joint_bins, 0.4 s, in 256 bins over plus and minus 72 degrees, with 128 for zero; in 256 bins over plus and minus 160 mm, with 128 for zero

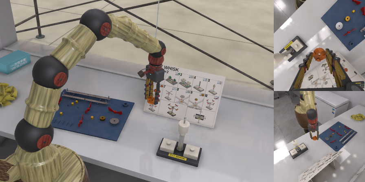R joints 21 24 25 77 1 54 13, 643 -233 226, 1 0 -100, 57 82 1, 49. Torso joints 261. Base. Camera -560 -587 1094, 78 29 -55, 37 -93 4

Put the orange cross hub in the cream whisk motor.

142 125 126 128 128 133 109 81 128 128 128 128
